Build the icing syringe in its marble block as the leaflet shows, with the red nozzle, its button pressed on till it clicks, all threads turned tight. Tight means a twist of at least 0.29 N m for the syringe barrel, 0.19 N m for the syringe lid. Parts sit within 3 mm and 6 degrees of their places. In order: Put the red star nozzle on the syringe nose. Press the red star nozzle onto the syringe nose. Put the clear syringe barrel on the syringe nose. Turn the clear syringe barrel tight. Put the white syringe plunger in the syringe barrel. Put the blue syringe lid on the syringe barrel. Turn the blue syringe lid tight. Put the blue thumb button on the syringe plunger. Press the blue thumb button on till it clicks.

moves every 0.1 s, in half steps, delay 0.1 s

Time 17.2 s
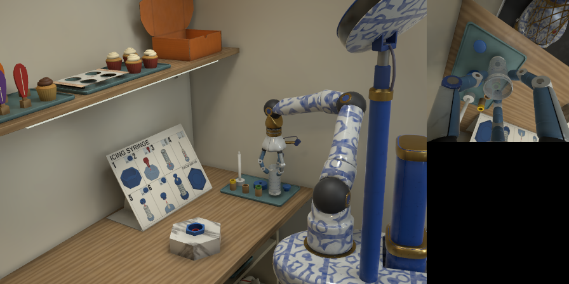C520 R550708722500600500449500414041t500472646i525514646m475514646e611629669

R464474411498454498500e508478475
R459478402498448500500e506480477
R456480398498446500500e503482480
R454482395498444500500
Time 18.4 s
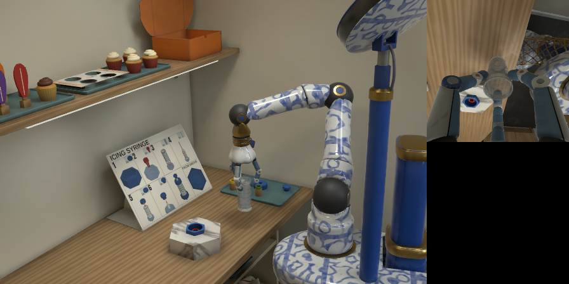C520 R514695662501600501567500426041t500472646i525514646m475514646e591622668

R402480440498438502500
R398482441498440502500
R401486446500442502500
R407492449500446502500
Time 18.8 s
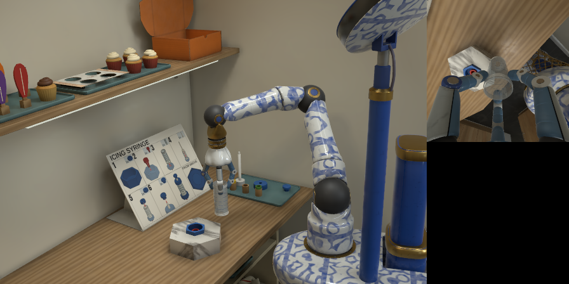C520 R493691648501600500593499463041t500472646i525514646m475514646e568626670

R416500454500452502500
R440508468500464502500
R464514482500480502500
R483514493500490502500m529485484
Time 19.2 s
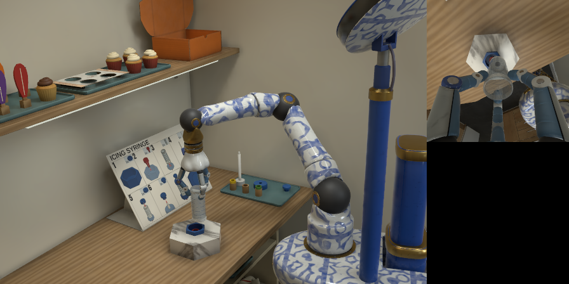C520 R477692640501600500600499494041t500472646i525514646m475514646e552630668

R494510499
R498504500
R500502500
hold
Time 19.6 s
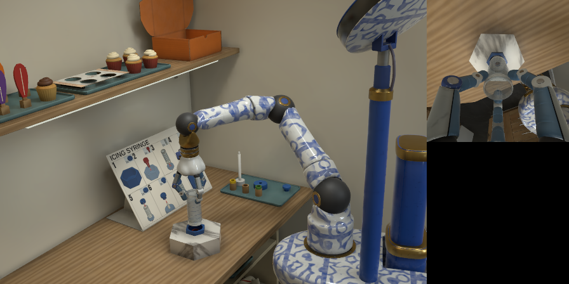C520 R476694639500600500600500496041t500472645i525514646m475514646e552631669

R500500500
hold
hold
R498506498502500500500
R497512495
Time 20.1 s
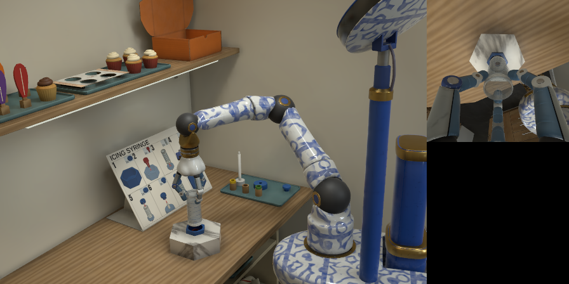C520 R476694639500600501600500496041t500472645i525514646m475514646e551631668

R499514496502500498500
R500514498
R500514500e497510508
R500512500500504500500
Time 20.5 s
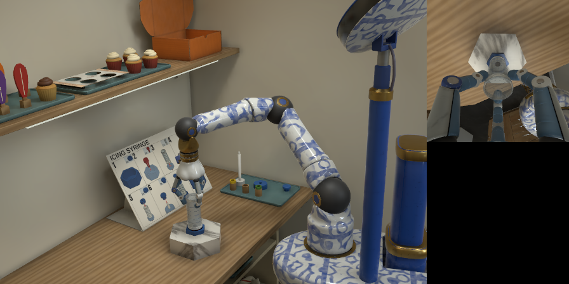C520 R476698638501600502600499496041t500472645i525514646m475514646e550632669

R500508500500526500500
R500502500500554502500
R500502500500582502500
R500502502502600500500
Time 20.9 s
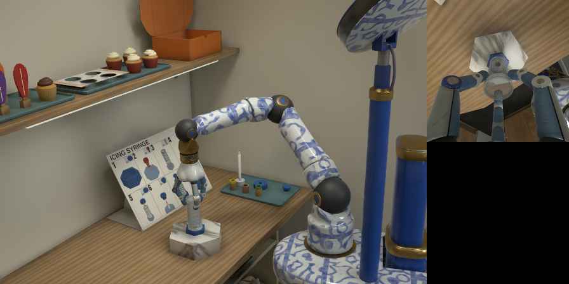C520 R476698638501600501592500460041t500472645i526514646m476515646e551629666

R500502502502608500500e505470470
R500502500502612502500t500521491i470486484
R500502500500612502500
R500502500500610500500
